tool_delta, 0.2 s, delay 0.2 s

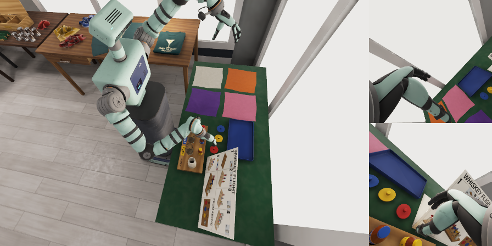R 89 969 398, 0 100 -1, 91 0 -42, 51, tips 12 7 105, 18 72 105, 3 71 106. L 150 469 677, 0 100 0, -97 0 22, 81, tips 13 10 103, 18 -89 104, 3 -90 105. Base. Camera 1129, -5 87 49, 100 6 0

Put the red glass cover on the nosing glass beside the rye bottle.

R528545528500500515485t500508500i500491500m500492500 L499500500 B500500500
